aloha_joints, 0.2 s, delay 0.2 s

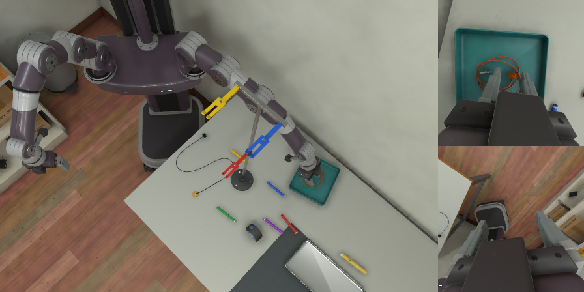R joints 20 27 8 90 0 55 -20, 467 -336 320, 0 0 -100, 0 -100 0, 94. L joints 48 86 4 39 -1 24 3, 493 675 49, 29 34 -89, 77 -64 1, 38. Torso joints 715. Base. Camera 871 245 1605, -33 2 -94, 5 100 0
[0.840, 1.502, 0.073, 0.678, -0.024, 0.422, 0.060, 0.41, 0.352, 0.466, 0.140, 1.575, 0.000, 0.961, -0.352, 1.00, 0.715, 0.000, 0.000, 0.000]

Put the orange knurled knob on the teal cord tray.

[0.839, 1.091, 0.215, 1.030, -0.030, 0.342, 0.067, 0.41, 0.352, 0.466, 0.140, 1.575, 0.000, 0.962, -0.352, 1.00, 0.715, 0.000, 0.000, 0.000]
